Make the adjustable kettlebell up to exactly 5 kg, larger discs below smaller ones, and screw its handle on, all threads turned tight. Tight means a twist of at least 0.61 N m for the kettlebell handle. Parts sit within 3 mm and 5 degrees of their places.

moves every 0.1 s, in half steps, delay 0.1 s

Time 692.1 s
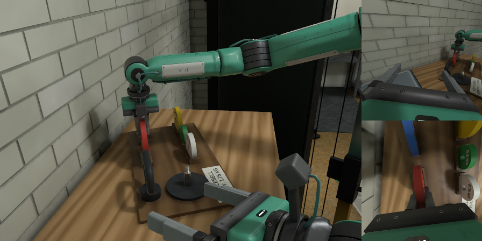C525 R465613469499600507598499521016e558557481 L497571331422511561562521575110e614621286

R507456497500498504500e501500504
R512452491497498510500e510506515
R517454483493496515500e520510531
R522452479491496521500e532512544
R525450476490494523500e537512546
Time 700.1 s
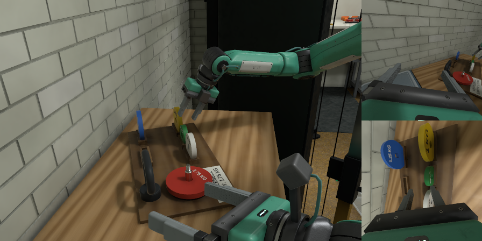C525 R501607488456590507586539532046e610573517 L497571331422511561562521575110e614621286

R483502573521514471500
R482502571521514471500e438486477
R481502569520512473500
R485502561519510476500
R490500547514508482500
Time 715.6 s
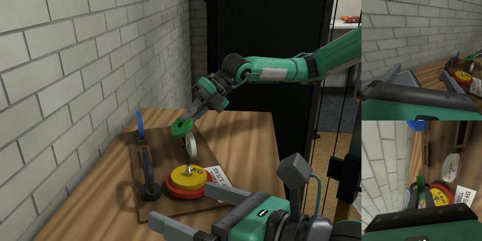C525 R501598455427563476557577527016e619580516 L497571331422511561562521575110e613621286

R514508441482488531500
R513516444480488531500
R510522449480488531500
R509530456480488531500
R509534462480488531500e521528477
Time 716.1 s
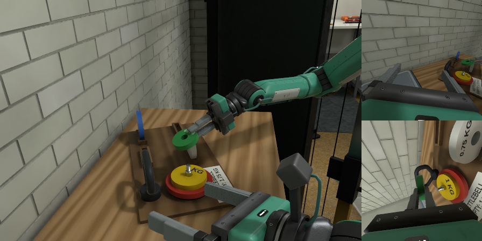C525 R503602439417535458531594517016e629591510 L497571331422511561562521575110e613621286

R508538469481488529500e508516486
R508538476482490526500
R504530483486492520500
R505518490492494514500
R502506495497498508500
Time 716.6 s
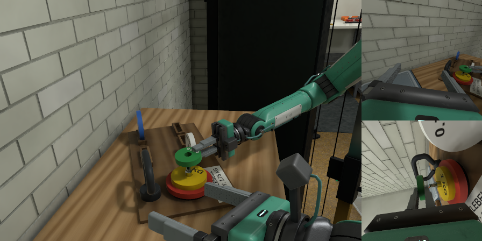C525 R505613432416507446506600504016e630593508 L497571331422511561562521575110e613621286

hold
hold
hold
R500500500499500503500
R500506500498500505500
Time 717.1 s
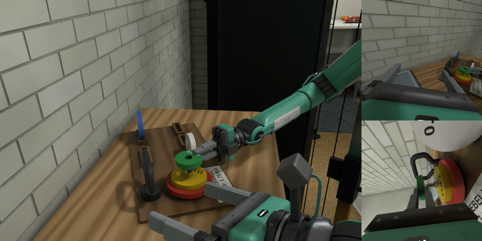C525 R505614431417504445504600503016e629593508 L497571331422511561562521575110e613621286

R499512498
R501516497
R502516499
R502512499
R502506499
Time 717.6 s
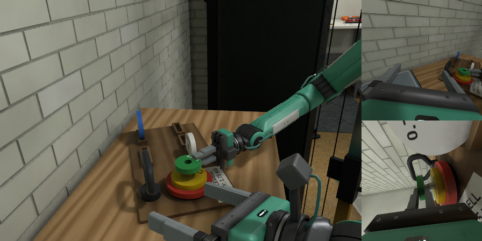C525 R504618431417503445502600502016e628594507 L497571331422511561562521575110e613621286

R502504499498500501510
R502500499498500501507
hold
hold
R504496499
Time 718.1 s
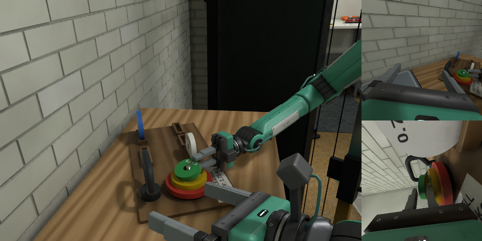C525 R504620431417502445502600501023e627594507 L497571331422511561562521575110e613621286

R506496500
R510496503
R516496509
R523498515
R525498516
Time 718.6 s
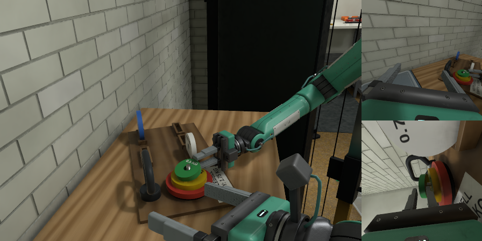C525 R506620432417502445502600501023e629593508 L497571331422511561562521575110e613621286

R522498513
R515498505
hold
hold
hold
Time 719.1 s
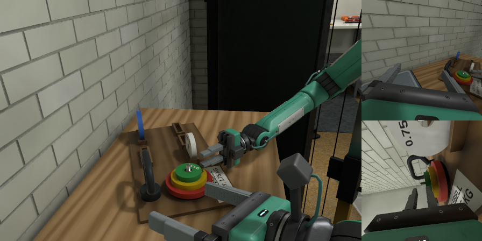C525 R510620435417502445502600501023e632591510 L497571331422511561562521575110e613621286

R500492500503500497500
R500482500505502492500
R503466501508504482500
R504454500511506472500
R503446501514506469500
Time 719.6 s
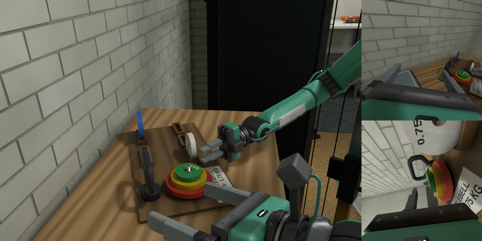C525 R510615435416513447511599505023e634592510 L497571331422511561562521575110e613621286

R503444501515506466532e495512487
R498448501515506466500e472504494
R493452498515508466500e451498495
R490460495515508466500e431494494
R485466493515506466500e418490493
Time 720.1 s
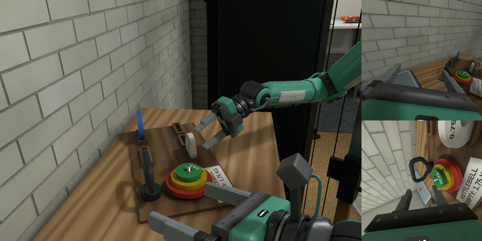C525 R509602435422544456542590516055e631594507 L497571331422511561562521575110e613621286

R477474491515506466500
R472478489515508466500
R467484487516508464500
R464490484516506464500
R457496482515506466500
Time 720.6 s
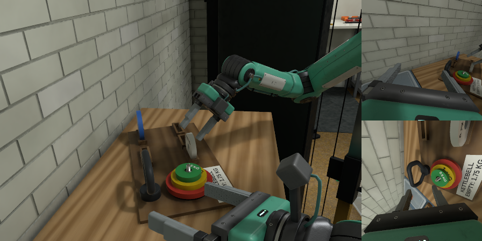C525 R501596432438572468568569523055e607591503 L497571331422511561562521576110e613621286

R452500480515506466500
R451502478515506466500
R451502478515508466500
R449504479515508466500
R452504480515506466500
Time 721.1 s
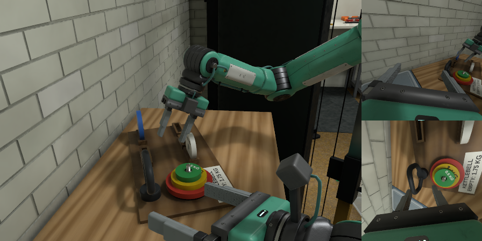C525 R488597427462591482588541525055e580582490 L497571331422511561562521576110e613621286

R454506479515506466500
R454510481516508468500e427456421
R459516483516508468500e437458419
R466518485513506472500
R477516491509504479500
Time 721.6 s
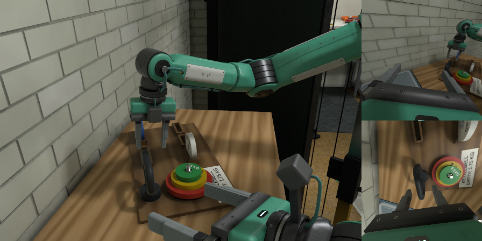C525 R476600422492600497597509523055e560570470 L497571331422511561562521576110e613621286

R488512496506504487500
hold
R500500500502500499500
hold
R503498501
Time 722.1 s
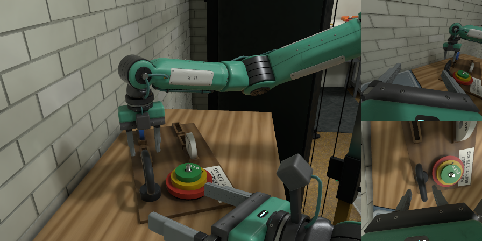C525 R473602421501600501598499521055e554565462 L497571331422511561562521575110e614621286

R503502501
R503512501
R503526501
R503546503
R503560503499500498500
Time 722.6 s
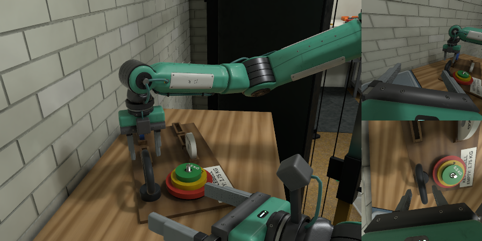C525 R473607421500600501598500521055e554566462 L497571331422511561562521575110e614621286

R503554501
R502536499
R504516500
R504504500
hold
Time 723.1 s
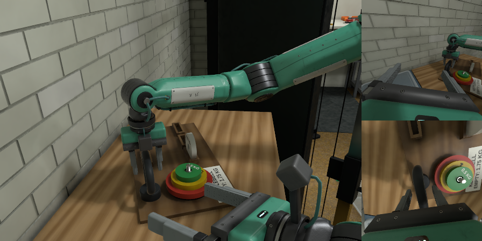C525 R473617421501600501598499521055e556570461 L497571331422511561562521575110e614621286

R501498502498500501460
R501498502498500501460
R503498501500500500460
R504498500500500500474
hold
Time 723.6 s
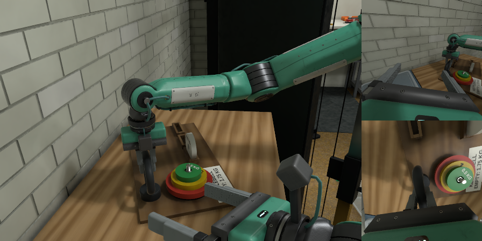C525 R473617421501600500598499521020e556570461 L497571331422511561562521575110e614621286

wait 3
R503486501
R504470500e496494495
R510442503
R521422505
R531406509e495460543
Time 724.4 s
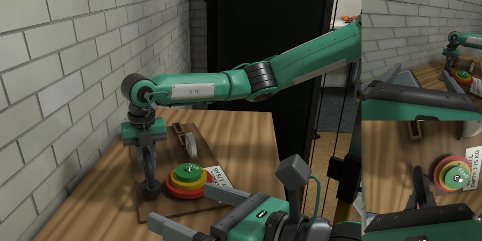C525 R474610421501600500598499521020e556569464 L497571331422511561562521575110e614621286

R545408513e498446563
R565430520e511446584
R582460524e525454593
R588484524e532462589
R581496523e533478571
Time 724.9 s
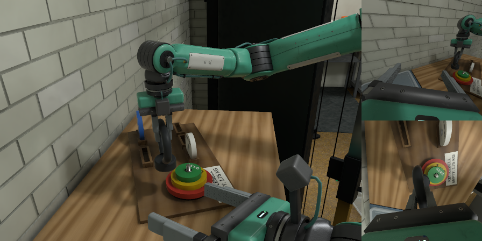C525 R487594425501600500598499521020e559559480 L497571331422511561562521575110e614621286

R562504517
R540504510
hold
R506496500
hold
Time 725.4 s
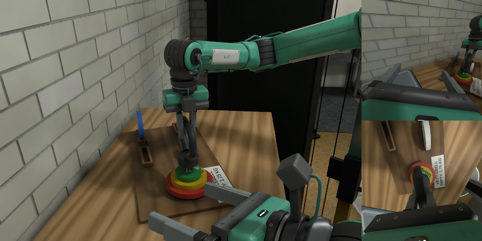C525 R501596429501600500598499521020e565557492 L497571331422511561562521575110e614621286

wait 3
R503494501
hold
R503494501
hold
hold
R502498499
R501502497
